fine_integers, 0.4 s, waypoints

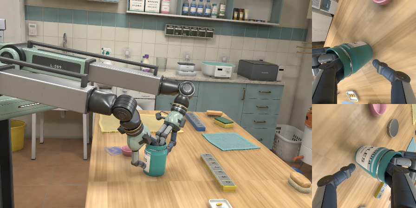R 649 268 70, 0 55 -83, 0 83 55, 40, tips 0 -29 145, 12 29 147, -12 28 147. L 647 362 72, 1 -55 -84, -2 83 -55, 39, tips 0 29 146, 12 -28 146, -12 -27 147. Camera 1208 -517 522, -55 79 -26, 81 59 8
64877,26836,7043,-19,30083,9040,3999,0,-2884,14527,1151,2858,14698,-1152,2792,14693,64701,36186,7162,-312,30012,-8996,3903,0,2878,14562,1151,-2751,14630,-1152,-2719,14672

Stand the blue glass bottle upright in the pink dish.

64745,27598,7016,-173,30143,8932,5398,0,-2879,14527,1152,2882,14696,-1151,5527,14713,64711,35379,7094,-55,30085,-8900,5423,0,2906,14567,1151,-2751,14730,-1151,-5812,14669
